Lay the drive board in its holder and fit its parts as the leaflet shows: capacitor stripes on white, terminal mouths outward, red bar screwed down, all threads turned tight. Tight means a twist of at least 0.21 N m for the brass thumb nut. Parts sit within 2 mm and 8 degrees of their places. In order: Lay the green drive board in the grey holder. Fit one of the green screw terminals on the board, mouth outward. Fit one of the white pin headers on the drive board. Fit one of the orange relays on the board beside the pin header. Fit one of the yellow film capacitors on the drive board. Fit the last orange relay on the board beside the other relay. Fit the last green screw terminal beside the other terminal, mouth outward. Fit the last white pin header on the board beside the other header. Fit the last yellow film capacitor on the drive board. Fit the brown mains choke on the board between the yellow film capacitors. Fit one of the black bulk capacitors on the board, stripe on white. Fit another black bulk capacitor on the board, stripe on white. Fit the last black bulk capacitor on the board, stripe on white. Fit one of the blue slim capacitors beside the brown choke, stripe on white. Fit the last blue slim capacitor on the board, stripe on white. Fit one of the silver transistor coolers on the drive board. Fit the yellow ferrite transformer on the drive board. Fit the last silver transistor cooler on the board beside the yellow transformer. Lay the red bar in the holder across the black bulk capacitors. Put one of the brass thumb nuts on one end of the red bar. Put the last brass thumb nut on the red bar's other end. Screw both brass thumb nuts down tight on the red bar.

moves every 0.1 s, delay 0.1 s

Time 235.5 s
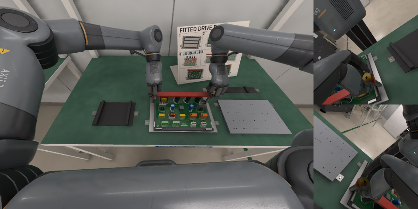C557 R570599330499600500515500401022t517527624i525567625m506564625r487540566e611535284 L495599331500600500477500597023t517473623i525432624m506434625r487460567e427529304 E497556

Rt503530488i499486495m500489494r500500497 L500500500t501489497i499507499m500506498r500499499
Ri499485495 Lt503477492i499513497m500513496r500500497
Rt502522492i499487496m500491496r500500497 Lt503474490i499514496m500514495
R501499499500502500500i499486496r500500497 L500500500500502500500t503480493i499511497m500510496r500500497
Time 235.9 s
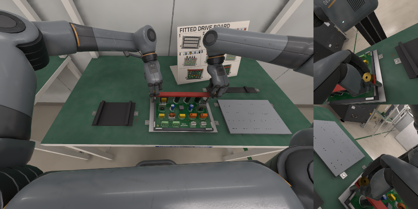C557 R569599330500600500526500403018t516530623i525567625m506563624r487540564e611535285 L495599331500600500468500595019t517471623i525434624m506436624r487460565e425529304 E497556

R501499499500513500500i499487496m500491497r500500497 L500500499501512501500r500500497
R501498500500527500500t503522493m500492497r500500497 L500500498501525501500r500500497
R501498500500540500500t504525491i499486496m500491496 L500500499500537501500t502480493r500500497
R501499500500548500500t504523492i499487496m500491496r500501497 L500500499500544501500
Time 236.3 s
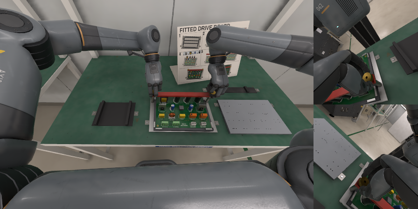C557 R570599330500600500497500400019t515529623i525566625m506563624r487540560e613535282 L495599330500600500494500600019t517471623i525434624m506437624r487460561e433529305 E497556

R501499500500552500500t505525491i499486496m500490496 L500500498501547500500r500499497
R501498500500553500500t505528490i499485495m500489495e515489469 L499500498501548500500i499511497e525489500
R501498500500553501500t505529489i499484495m500488495r500501499 L499500499500548501500t502476492i499513497m500510496r500499498
R501499500501553501500t505528489 L500500499500548501500t503473490i499514496m500512495r500499499
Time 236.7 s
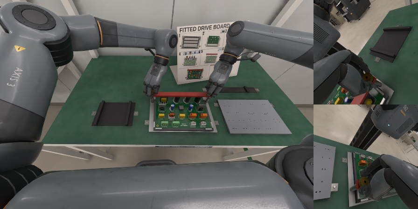C557 R570599330501600499427500431018t515530623i525566625m506563624r487541557e619532270 L495599330500600500562500579019t517471623i525434624m506437624r487459558e444525306 E497556

R500499500501553500500t505527490m500489495r500502499 L500500499501548501500t504470488i499515495m500513494r500499499
R500498500500552500500t504521494i499488497m500491497r500501500 L499500499501547500500t503477492i499512496m500510496
R500498500500544501500t501507498i500496499m500497499r500499500 L499500499500540500500t501492498i500504499m500503499e500481493
R500499500501531501500t499500500i500501500m500501500 L499499500500528500500t500501500i500499500m500499500r500501501
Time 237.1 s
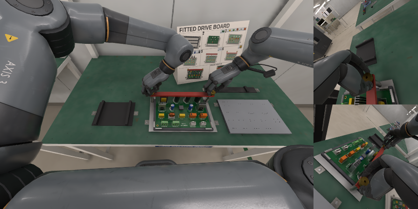C557 R570599330500600499400500503019t516530623i525567625m506563624r486543557e623527252 L494599330500600500598500518019t517471623i525434624m506437624r487458557e446517303 E497556

R499499500501505500500t500499500i500501500m500501500 L499500500500504500500t500501500i500499500m500498500
R499499501501480500500t500499500i500502500m500502500 L500500500500481500500t500501500i500498500m500498500
R499499501500461500500t500498500i500502500m500502500 L500500501500464500500t500501500i500498500m500498500
R499499500500451500500t500496500i500504500m500505500r500500502e492510542 L500499501500455500500t500503500i500496500m500497500
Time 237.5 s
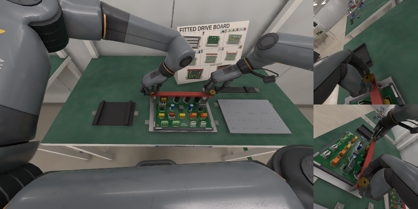C557 R570598330500600500400500498024t515527624i525569625m506565624r487541557e622528257 L495598330500600501597500523024t517474623i525432625m506435624r487459558e446519304 E497556

R499499500500448499500t501496500r500499505 L499500501500452499500i500498500m500497500
R499499500500447499500i500501500r500499507 L499500500500452499500m500497500r500500502
R499500499500446499500t501499500i500499500 L499500500500452499500r500501505
R499501499500446499500t501505500i500496500m500497500r500500505e483507534 L499500501500452499500t500497500i500502500m500502500r500501508
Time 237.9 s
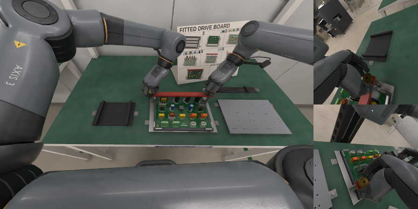C557 R570598330499600501431500428031t516523624i526572625m506570624r487540562e617533274 L495598330499600501557499582029t517476623i526429625m506431624r487459559e441527306 E497556

R499501499499447499500t501506500i499494500m500495500 L499500500499452499500t500495500i500505500m500504500e473505498
R499501499499449499500t500506500i499494500m500495500 L499501500500453499500r500500504
R499500499500456499500t500505500m500495500r500500501 L499501500500460499500t500496500i500505500m500504500
R500500499500468499500t500505499i500495499m500498500 L500500500500472498500t501500500i500501500m500499500
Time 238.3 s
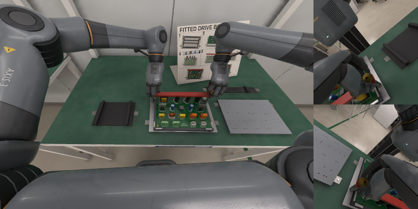C557 R570598330499600500501500400023t517527624i525567625m506565625r487540566e612535283 L495599330499600501489499599023t516473624i525433625m506434624r487460566e429528305 E497556

R500501499500494499500t502518495i499489497m500493497r500500498 L501500500500496499500t502488497i500505498m500505498r500500499
R500501500500520500500t503529489i499484494m500488494r500500497 L501500500500519500500t503477492i499511496m500511495r500500497
R501501500500538500500 L501500500500535500500
R501500500500548500500t503528489i499483494r500500497e511493482 L501499499500545500500t502478492i499511497m500511496r500500497
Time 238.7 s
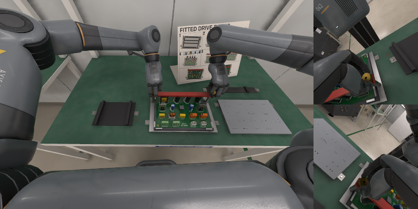C557 R570598330500600500497500400018t516529623i525566625m506563624r487540564e613535282 L494599330500600500494500600019t517471623i525434624m506435624r487460565e433529305 E497556

R501499500500552500500t504528489m500489496r500500497 L501499498500548500500t502475491i499513496m500512495r500500497
R501499500500552501500t505528489r500500497 L501499498500549501500t502472489i499515495m500514494r500500497
R501500500500552501500t505527490r500500497 L501499498501549501500t502470488i499515495r500500497
R501500499500553500500t505526490i499483495 L501499498501549501500r500500497e516482495
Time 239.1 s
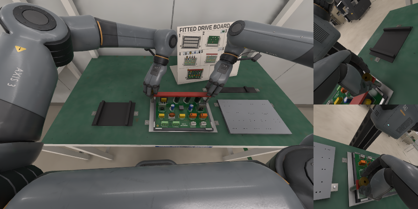C557 R570599330500600500427500432018t516530623i525566625m506563624r487540561e619532269 L495599330500600500561500579019t517471623i525435624m506435624r487460561e443526306 E497556

R500500500501552500500t505525491m500489496r500501497 L500499498500549501500
R500500500501551501500t503519494i499488497m500492497r500501499 L500499498500548501500t502477492i499512497m500510496
R500500500500543501500t501507498i500496499m500498499r500500501 L500499498500541501500t501492498i500504499m500503499r500500501
R499500500500533500500t499500500i500500499m500501500 L499499498500531500500t500501500i500499500m500499500
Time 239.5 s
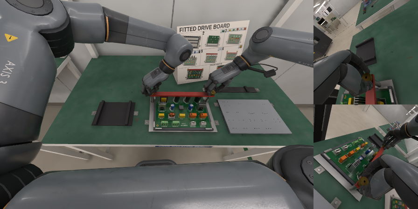C557 R570598330500600500400500503019t517529623i525567625m506563624r487541558e623527252 L495599331500600501598500519019t517471623i525434624m506435624r487460559e446518304 E497556

R499500500501518500500t499499500i500501500m500502500 L499499499500518500500t499501500m500499500
R500499500501506500500t500499500i500502500m500502500 Lt499501500i500498500m500498500
R500500500t500499499i500503500m500503500 Lt499501500i500498500m500497500
Rt500495500i500505500m500505500r500500501 Lt500502500i500497500m500497500
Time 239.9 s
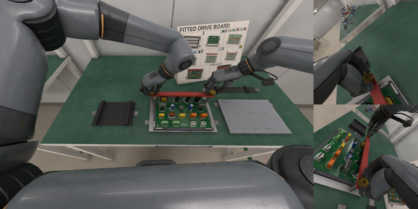C557 R570598330500600500404500527024t516526624i525568625m506565624r487541560e623525248 L495598330500600501600500497024t517473623i525432624m506433624r487460560e445516303 E497556

Rt501495500i500503500r500499504 Li500499500
Rt501497500i500501500r500499505 L500500500500498500500i500501500
R499501500500502500500t501500500i500499500r500500505 L500500500499488500500t500502500i500501500r500500502
R499501501500501500500 L500500501499476500500i500499500m500499500r500500504e505507503
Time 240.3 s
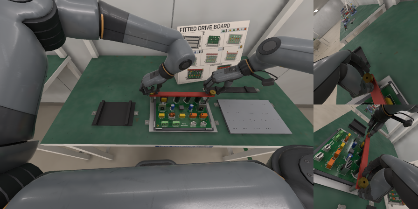C557 R570598330500600500404500527032t516522623i526572625m506570624r487540564e623525248 L495598330500600501600500501027t517475623i526431624m506431624r487460560e445517303 E497556

R500501500499487500500m500501500 L500500501499464500500r500500505e509504502
R500500500499470500500r500500501 L500499501499455500500r500500504
R500500501500458500500 L500499502500452500500r500500503e496513504
R499499501500451500500e492511541 L499501501500452500500
